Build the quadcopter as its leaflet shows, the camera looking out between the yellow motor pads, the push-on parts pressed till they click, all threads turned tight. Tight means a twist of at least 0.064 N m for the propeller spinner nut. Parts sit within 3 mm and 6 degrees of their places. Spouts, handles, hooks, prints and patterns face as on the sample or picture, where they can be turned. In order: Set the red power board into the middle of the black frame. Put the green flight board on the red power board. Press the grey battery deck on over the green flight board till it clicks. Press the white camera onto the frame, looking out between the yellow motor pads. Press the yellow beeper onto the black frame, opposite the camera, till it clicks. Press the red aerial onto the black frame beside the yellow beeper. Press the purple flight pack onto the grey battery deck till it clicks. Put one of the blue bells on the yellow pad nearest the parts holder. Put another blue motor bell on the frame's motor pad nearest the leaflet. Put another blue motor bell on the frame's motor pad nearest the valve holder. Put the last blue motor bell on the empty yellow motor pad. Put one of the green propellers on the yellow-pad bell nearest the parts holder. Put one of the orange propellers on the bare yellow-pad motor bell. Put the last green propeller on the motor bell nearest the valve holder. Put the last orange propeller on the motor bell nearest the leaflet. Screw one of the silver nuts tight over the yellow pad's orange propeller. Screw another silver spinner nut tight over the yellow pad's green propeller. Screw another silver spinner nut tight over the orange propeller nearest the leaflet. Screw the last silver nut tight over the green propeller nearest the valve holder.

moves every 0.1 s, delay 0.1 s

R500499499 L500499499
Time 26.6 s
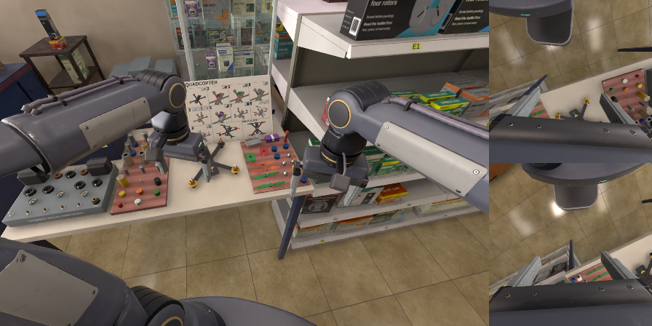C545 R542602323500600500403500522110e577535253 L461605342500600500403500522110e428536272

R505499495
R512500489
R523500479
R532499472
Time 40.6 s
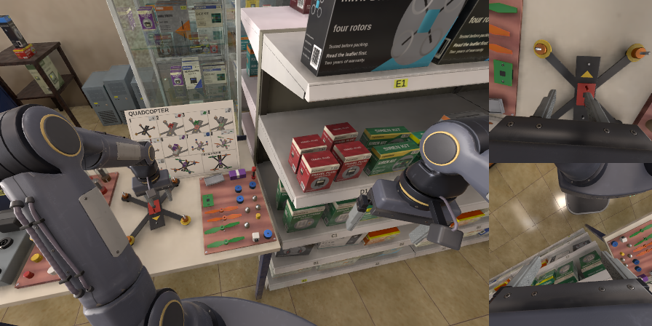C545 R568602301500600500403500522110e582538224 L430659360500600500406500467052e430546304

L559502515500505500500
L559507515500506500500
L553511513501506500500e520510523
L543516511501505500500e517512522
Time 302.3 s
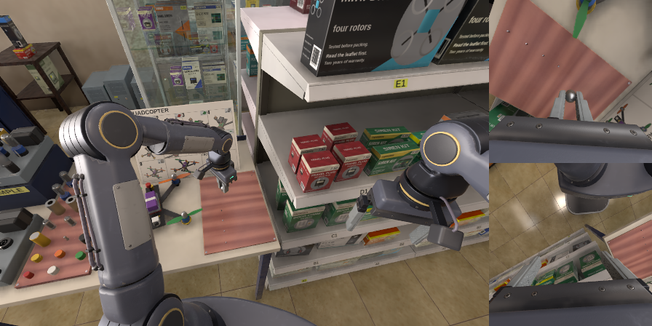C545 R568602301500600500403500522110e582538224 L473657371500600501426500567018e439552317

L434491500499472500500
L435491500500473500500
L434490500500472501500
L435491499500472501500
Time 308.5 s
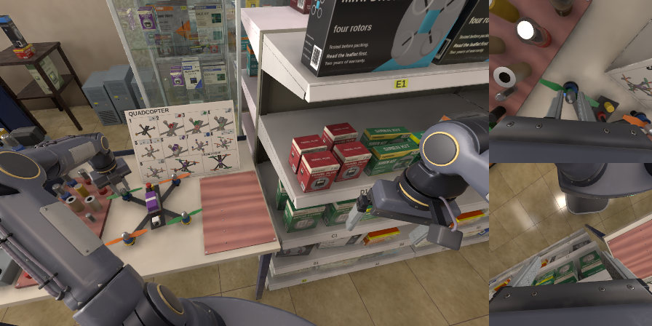C545 R568602301500600500403500522110e583538224 L385663372500600500572500569025e400567304

L501499499500455500500
L501498499500444500500
L500498498500444500500
L500499499500444500500
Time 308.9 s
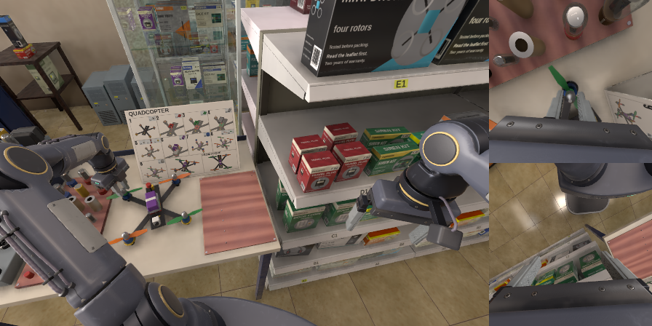C545 R568602301500600500403500522110e582538224 L385663372500600500508500600025e404564306

L501499499500444500500e507497504
L501499499500443500500
L501499498500443500500
L500499499500443500500
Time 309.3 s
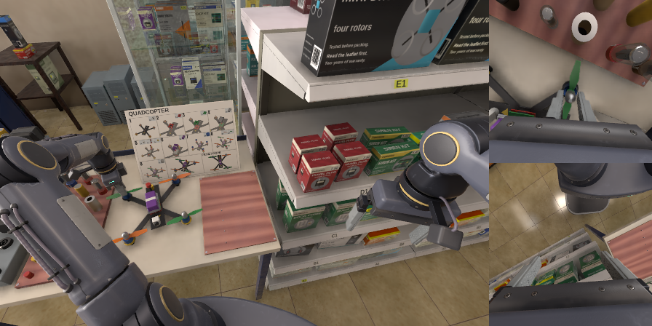C545 R568602301500600500403500522110e583538224 L385663371500600500432500573025e407563308

L500499499500444500500
L500499499500444500500
L501499499500445500500
L501499499500444500500
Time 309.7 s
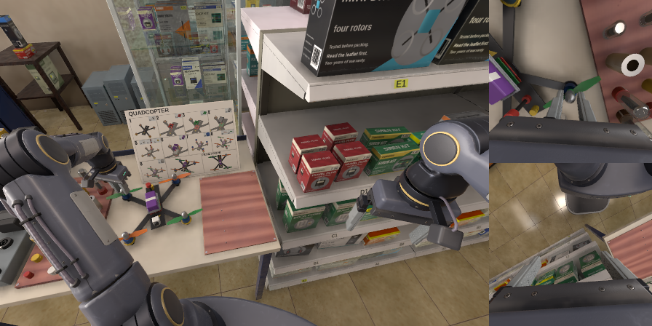C545 R568602301500600500403500522110e583538224 L385663372500600500400500491025e411561311

L501499499500444500500
L500499499500444500500
L500499499500444500500
L500499499500444500500
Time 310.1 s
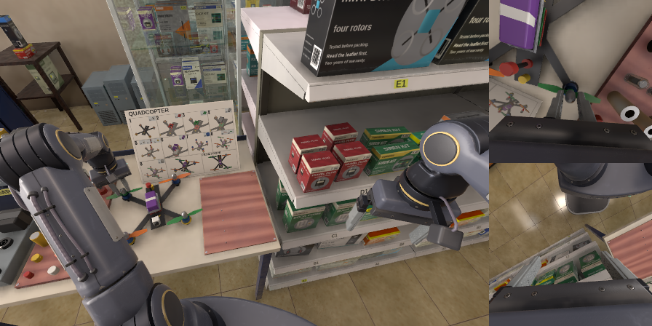C545 R568602301500600500403500522110e582538224 L385663371500600500439500420025e416561314

L501499499500443500500
L501499499500444500500
L500499499500443500500
L500499499501444500500
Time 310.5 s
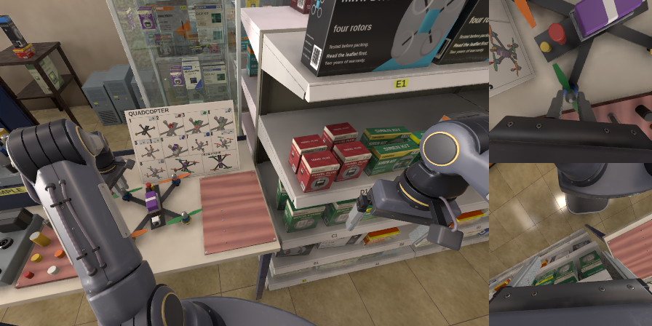C545 R568602301500600500403500522110e582538224 L385663372500600500507500400025e421560317

L501499499501444500500
L501499499500444500500e510501506
L500499499500443500500
L500499499500443500500
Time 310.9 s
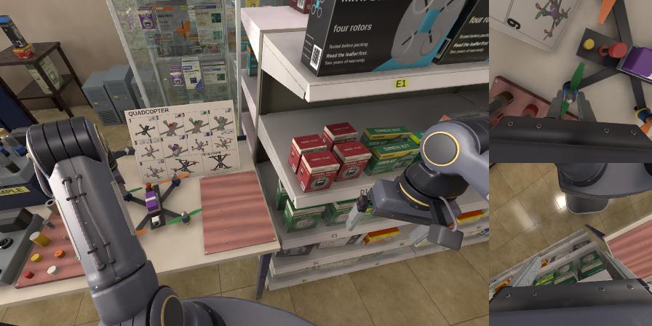C545 R568601301500600500403500522110e582538224 L384662372500600500578500437025e425561320

L501499499500444500500
L501499499500445500500
L500499499500449500500
L500499499500467500500
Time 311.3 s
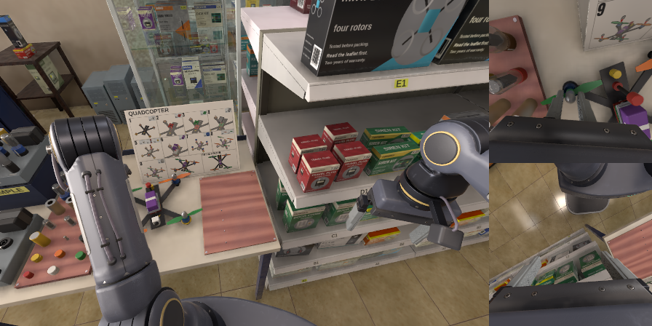C545 R568601301500600500403500522110e582538224 L385662372500600500599500512025e431562324

L500499499500487500500
hold
L500499499500500500475
hold
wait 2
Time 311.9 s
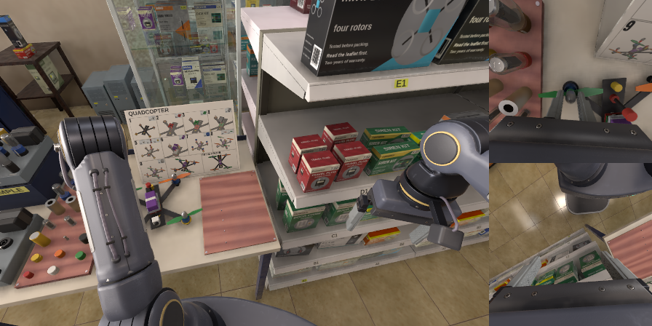C545 R568601301500600500403500522110e582538224 L384662372500600500597500523025e431562324

hold
hold
hold
hold
L500499498500523500500
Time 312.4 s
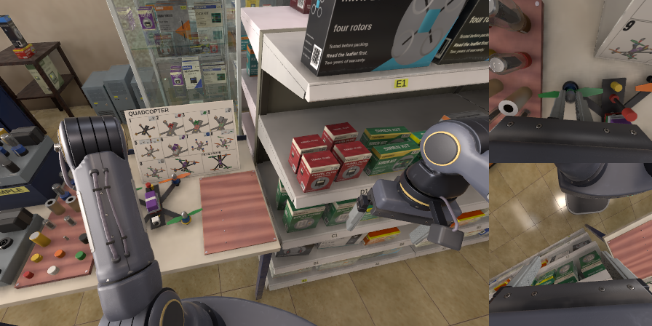C545 R568601301500600500403500522110e582538224 L385662372500600500597500523017e431562324

L500499498500546500500
L500499498500555500500
L500499498500555500500
L500499499500555500500
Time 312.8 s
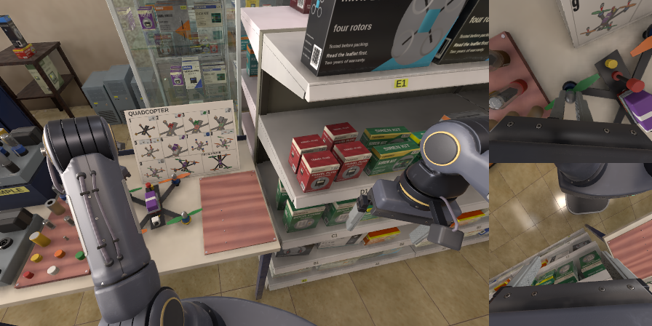C545 R568601301500600500403500522110e582538224 L385662371500600500588500453017e427561321

L500499499500557500500
L500499499501556500500
L500499499501555500500
L500499499500556500500
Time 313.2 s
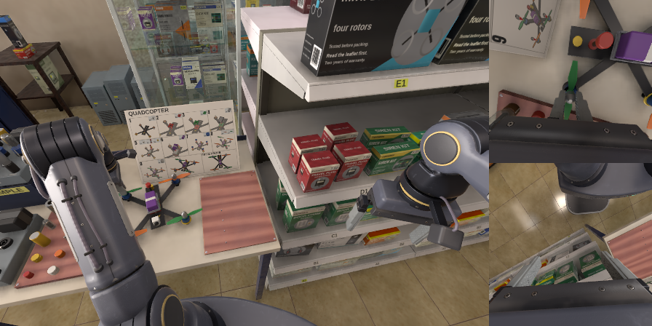C545 R568601301500600500403500522110e582538224 L385662371500600500526500403017e422560318

L500499499500556500500
L500499500500556500500
L500499500500556500500
L500499500501557500500
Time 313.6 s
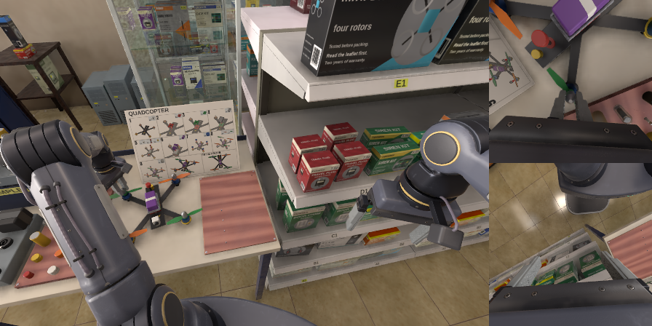C545 R568601301500600500403500522110e582538224 L385662372500600500447500415017e417561315

L500499499501554500500
L500499499500542500500
L500499499500528500500
L500499500501520500500
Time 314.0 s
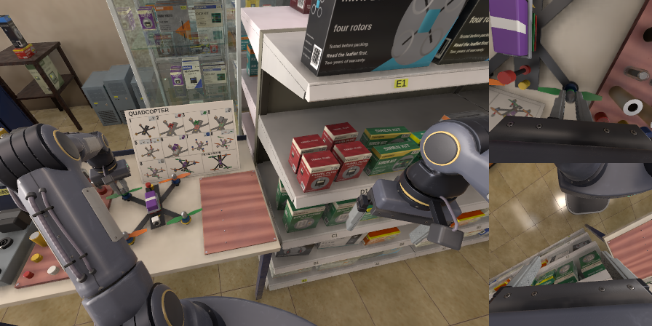C545 R568601301500600500403500522110e582538224 L385663371500600500408500462017e414561313

L500499499501518500500
L500499499500519500500
L500499499500521500500
L501499499500533500500
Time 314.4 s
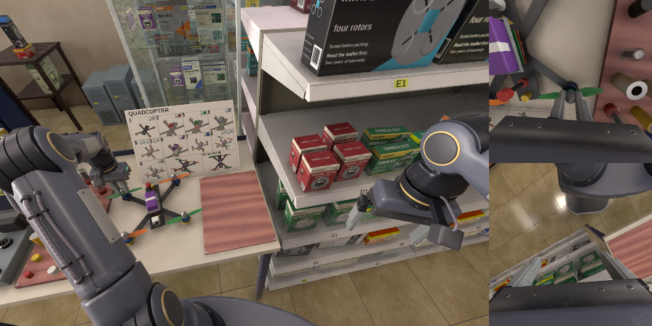C545 R568601301500600500403500522110e582538224 L385663371500600500401500489017e412561312

L501499499500547500500e489503493
L501499499501554500500
L501499499501556500500
L501499499500556500500
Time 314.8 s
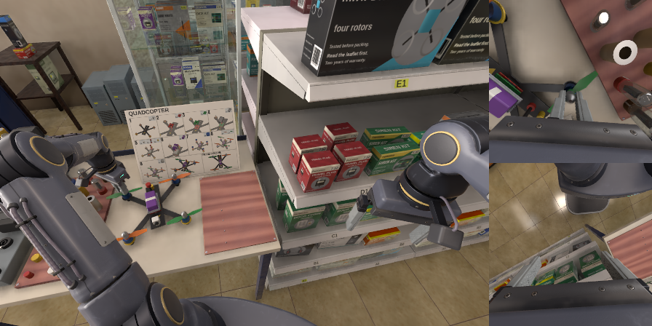C545 R568601301500600500403500522110e583538224 L385663371500600500419500558017e408562309

L501499499500557500500
L501499499500556500500
L501499499500557500500
L501499499500556500500
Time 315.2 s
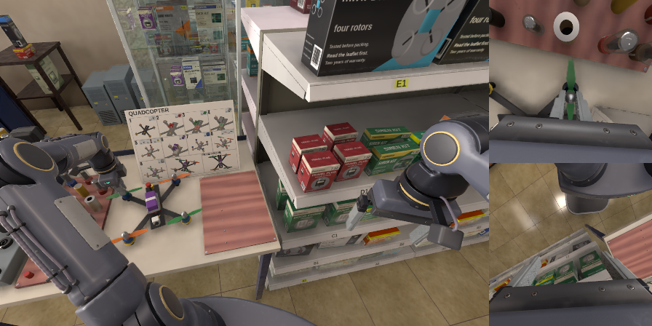C545 R568601301500600500403500522110e583538224 L384663372500600500488500599017e404564307

L501499499500556500500
L501499499500556500500
L501499498500552500510
L501499498500534500507
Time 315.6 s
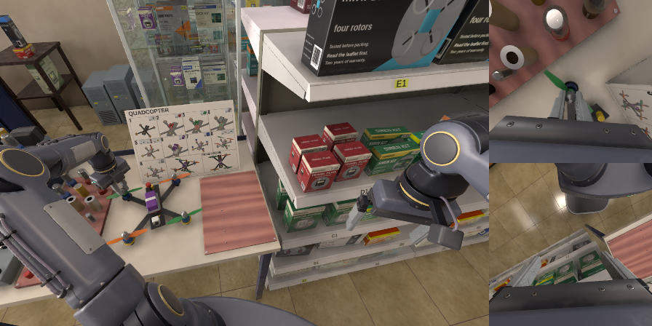C545 R568601301500600500403500522110e583538224 L384663372500600500562500578017e401566305

hold
L501499499500502500500
hold
L501499499
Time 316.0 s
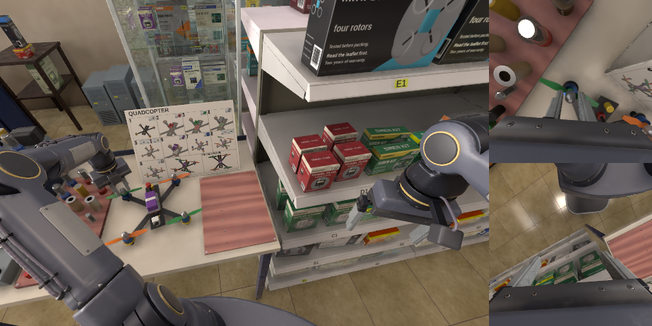C545 R568601301500600500403500522110e583538224 L385663372500600500571500570024e400567304

hold
hold
L500499499501477500500
L500499499501454500500
L501498499500444500500
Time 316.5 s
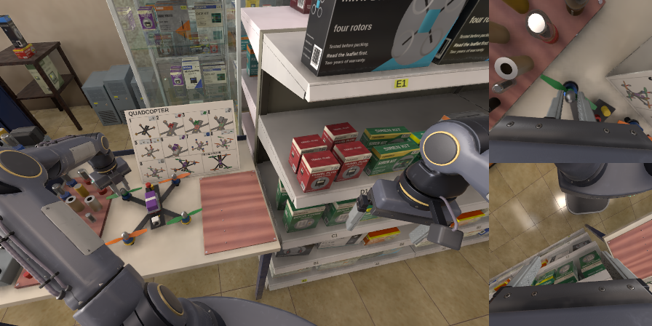C545 R568601301500600500403500522110e583538224 L385663372500600500545500589024e402566305

L501498499500444500500
L500498499500444500500
L500499498500443500500e507497504
L500499499500444500500
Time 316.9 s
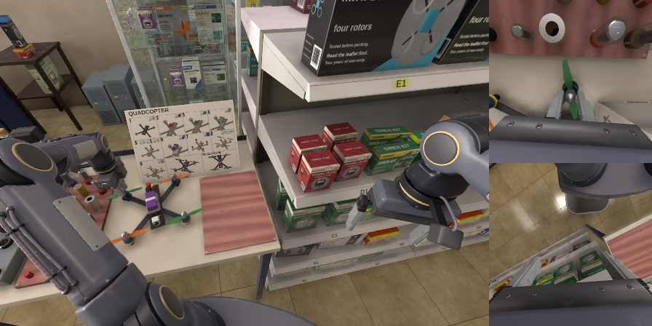C545 R568601301500600500403500522110e582538224 L385662372500600500466500594024e405564307

L501499499500443500500
L501499500500443500500
L501499499500444500500
L500499498500444500500
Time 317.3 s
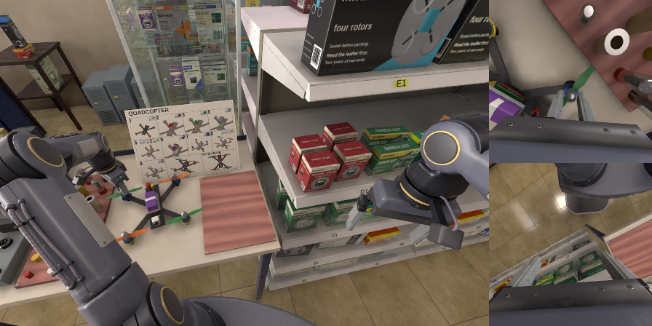C545 R568601301500600500403500522110e582538224 L385663372500600500408500539024e409562310

L500498498500443500500
L500499499500444500500
L501499500500445500500
L501499499500445500500
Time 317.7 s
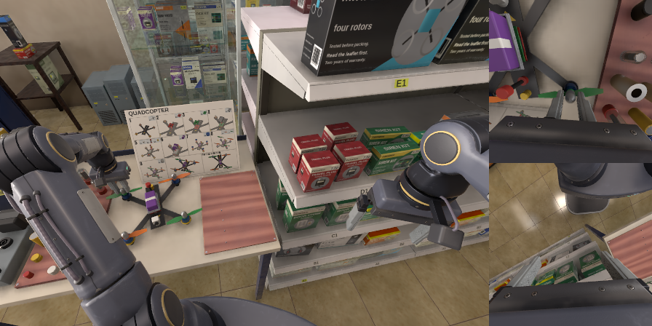C545 R568601301500600500403500522110e582538224 L385662372500600500409500458024e414561313

L501499499500444500500
L500499499500444500500
L500499499500443500500
L500499499501444500500
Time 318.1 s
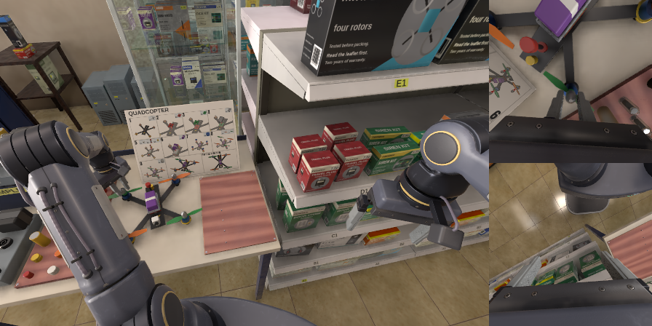C545 R568601301500600500403500522110e582538224 L385662372500600500469500405024e419560316

L501499499501444500500
L501499499500443500500
L501499499500443500500e509501507
L500499499500445500500
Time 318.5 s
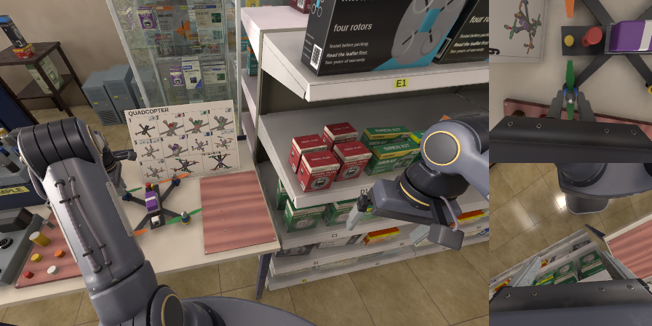C545 R568601301500600500403500522110e582538224 L385662372500600500548500412024e423560319

L500499498500443500500
L500499499500444500500
L501499499500444500500
L501499499500444500500
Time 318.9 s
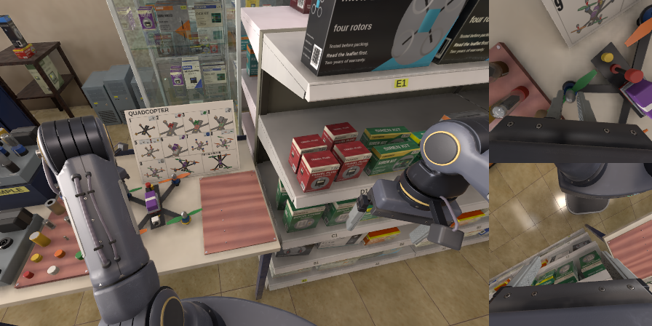C545 R568601301500600500403500522110e582538224 L385662372500600500597500476024e428561322

L500499499500448500500
L500499499500467500500
L500499499500488500500
hold
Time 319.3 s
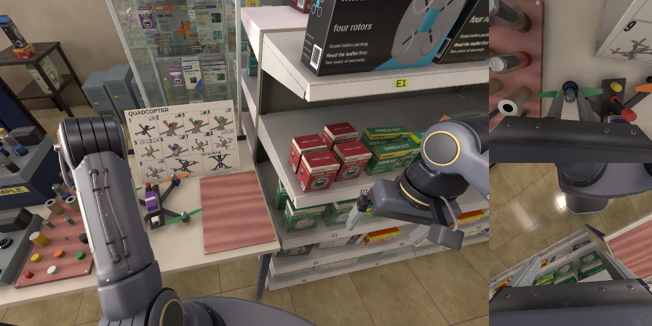C545 R568601301500600500403500522110e582538224 L385662372500600500597500526024e431562324

L500499499501500500476
hold
hold
hold
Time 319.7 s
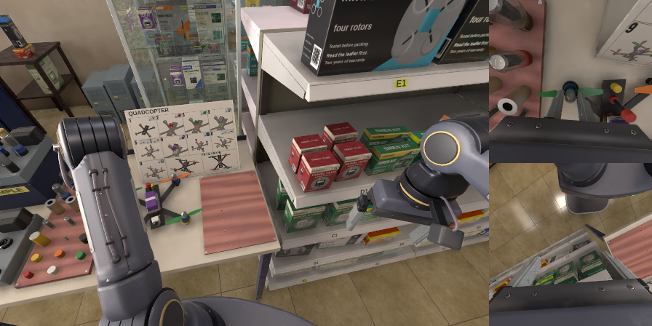C545 R568601301500600500403500522110e582538224 L384662372500600501596499526024e431562324

hold
hold
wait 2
L501499499500523501500
L501499499500546501500
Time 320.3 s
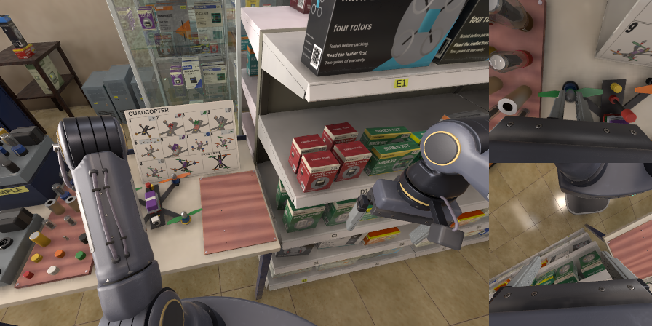C545 R568601301500600500403500522110e582538224 L384662372500600500597500523018e431562324

L501499499500555500500
L501499499500556500500
L501499499500556500500
L500499499500557500500
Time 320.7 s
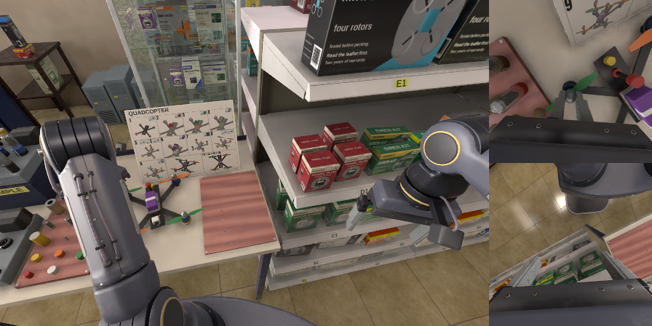C545 R568601301500600500403500522110e582538224 L385662372500600500584500446018e425561320

L500499499500556500500
L500499499500557500500
L500499499500557500500
L500499499500557501500
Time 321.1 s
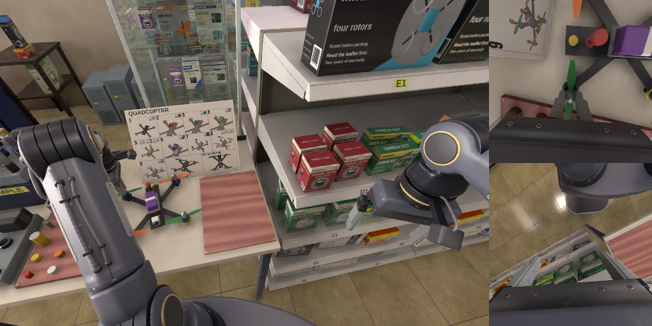C545 R568601301500600500403500522110e582538224 L385662372500600500516500401018e420560317

L500499499500556500500
L500499499500557500500
L500499499500557500500
L501499499500557500500
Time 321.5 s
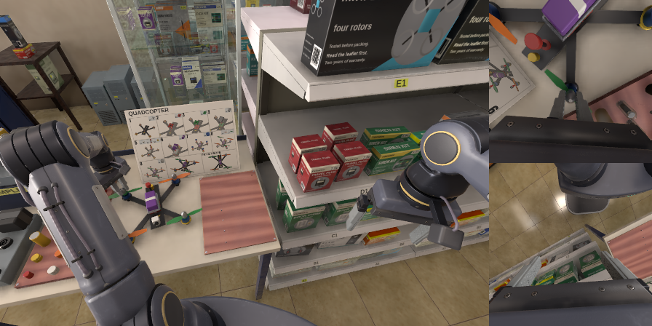C545 R568601301500600500403500522110e582538224 L385662372500600500431500428018e416561314

L501499499501557500500
L501499499501555500500
L501499499500542500500
L501499499500528500500
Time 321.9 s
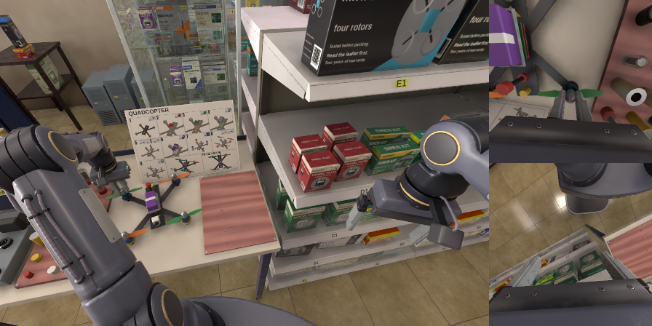C545 R568601301500600500403500522110e583538224 L385663371500600500401500488018e412561311

L501499499500520500500
L501499499500519500500
L501499499500519500500
L501499499500521500500
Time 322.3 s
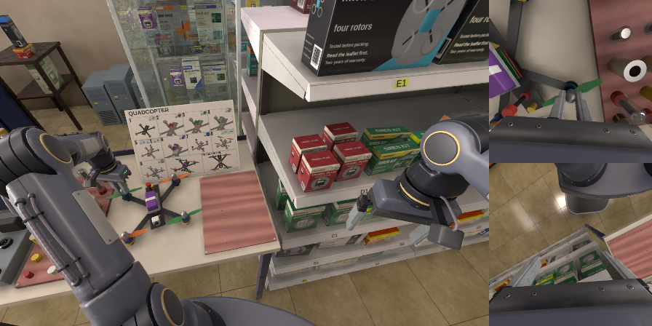C545 R568601301500600500403500522110e583538224 L385663372500600500402500519018e411562311

L501499499500534500500e491503494
L501499499500548500500
L501499499500555500500
L501499499500557500500
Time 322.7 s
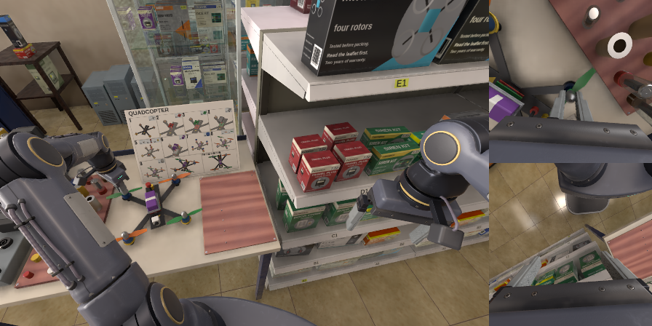C545 R568601301500600500403500522110e583538224 L385662372500600500427500568018e407563308

L501499499500556500500
L501499499500556500500
L501499499500558500500
L501499498500558500500
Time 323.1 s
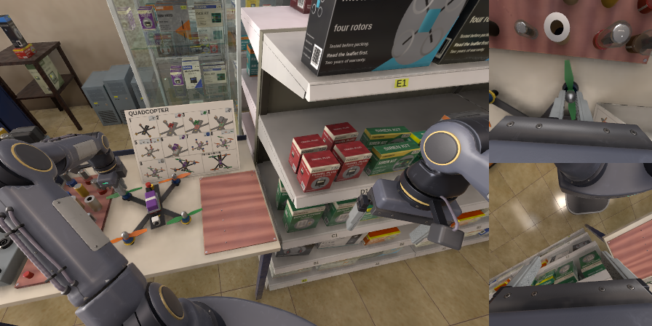C545 R568601301500600500403500522110e583538224 L385663372500600500500500600018e403565306

L501499498500556500500
L501499498500553500510
L501499499500533500507
L501499499500514500500
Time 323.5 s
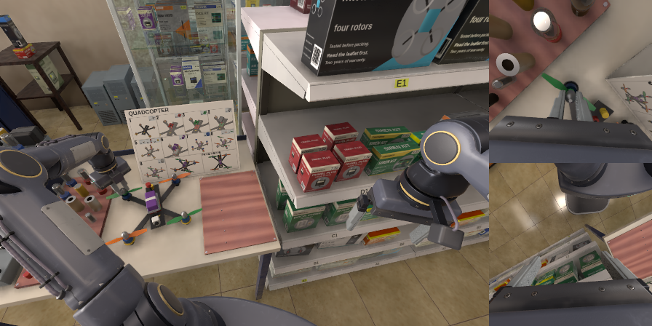C545 R568601301500600500403500522110e583538224 L385663372500600500570500571018e400567304

hold
hold
L500499499
hold
hold
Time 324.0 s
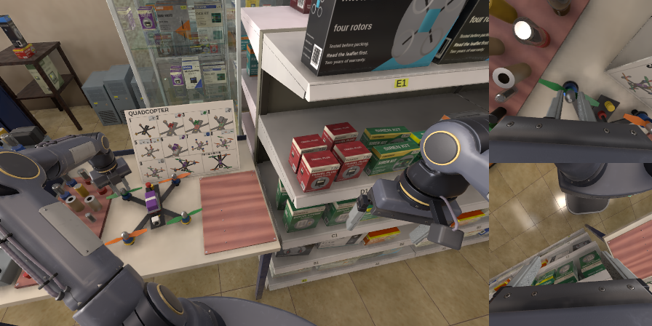C545 R568601301500600500403500522110e583538224 L385663372500600500574500568025e400567304

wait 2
L501498499500477500500
L501498499500454500500
L500499499500444500500
L500499498500443500500
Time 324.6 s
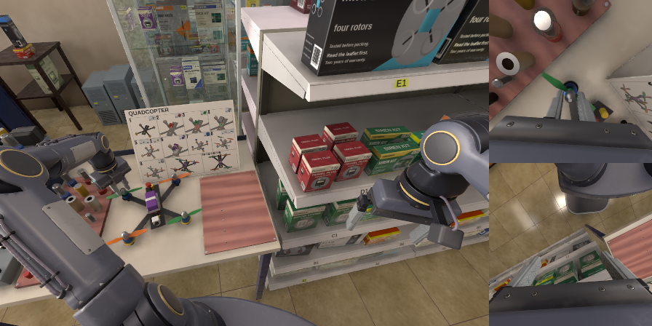C545 R568601301500600500403500522110e582538224 L385663372500600500530500595025e402565306

L500498498500442500500
L501498499500444500500
L501499499500443500500e507496504
L501499499500443500500
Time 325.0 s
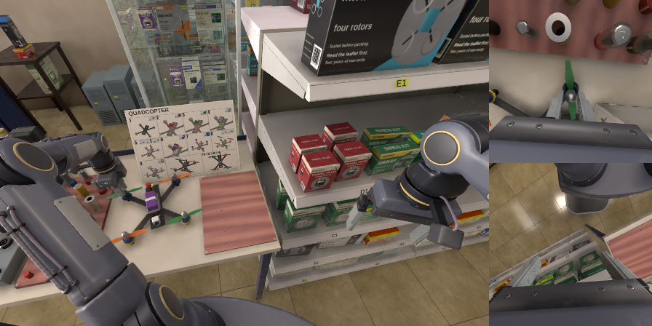C545 R568601301500600500403500522110e583538224 L385662372500600500458500591025e406563308

L500499499500444500500
L500499499500444500500
L500499499500443500500
L501499499500443500500
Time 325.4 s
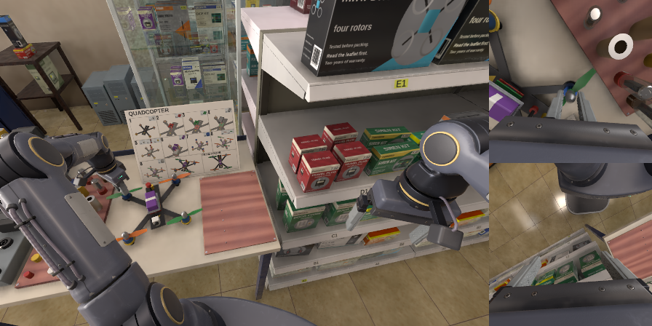C545 R568602301500600500403500522110e582538224 L384663372500600500402500520025e410562310

L501499499500444500500
L501499499500443500500
L500499499500443500500
L500499499500444500500
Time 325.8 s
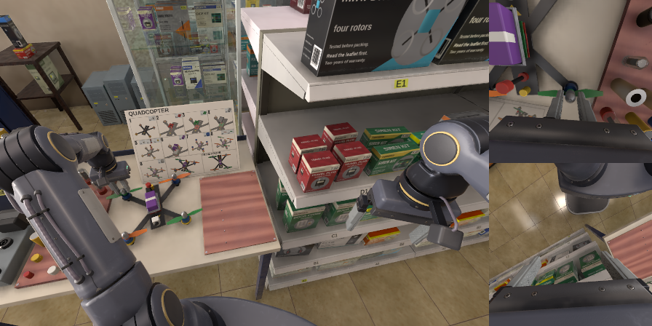C545 R568602301500600500403500522110e582538224 L385663372500600500413500451025e415561313

L500499499500443500500
L501499499500443500500
L501499499500443500500
L501499499500443500500
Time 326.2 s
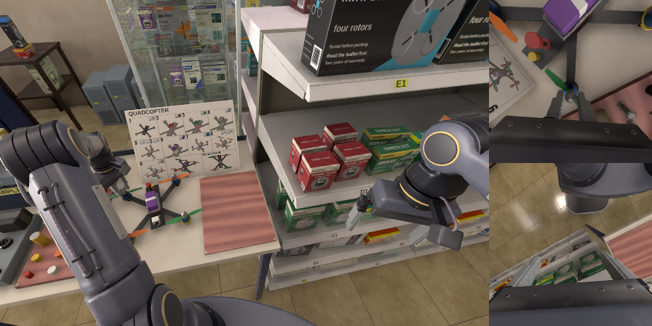C545 R568602301500600500403500522110e582538224 L385663372500600500478500402025e420560316

L500499499500443500500
L500499499500444500500e509500506
L500499499500443500500
L500499499500443500500
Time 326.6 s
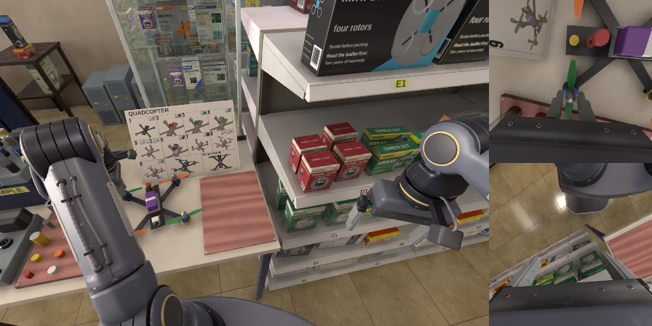C545 R568602301500600500403500522110e582538224 L385663372500600500557500418025e424561319

L501499499500444500500
L501499499500443500500
L501499498500442500500
L500498499500448500500
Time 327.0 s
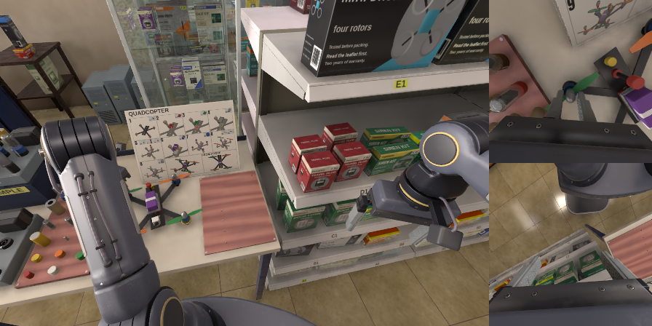C545 R568602301500600500403500522110e582538224 L385663372500600500599500487025e429562323

L500499499500467500500
L500499499500487501500
hold
L501499499500500500475
